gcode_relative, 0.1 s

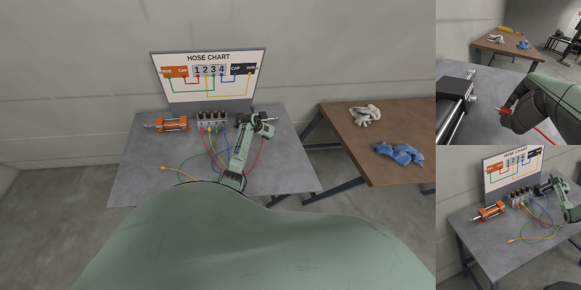R 539 -510 60, 30 -19 -93, -54 -84 0, 5, tips 19 39 148, 22 72 150, 8 53 81, -13 49 72. Base. Head -20 57. Camera 95 -25 831, 51 -19 -84, -35 -94 0

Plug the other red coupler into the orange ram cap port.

G91 G1 X6.7 Y25.3 Z6.8 A-0.2 B0.2 C0.7 S0.0
M100 (middle) 0.0 0.0 -1.4
M100 (ring) 0.0 0.6 -1.4
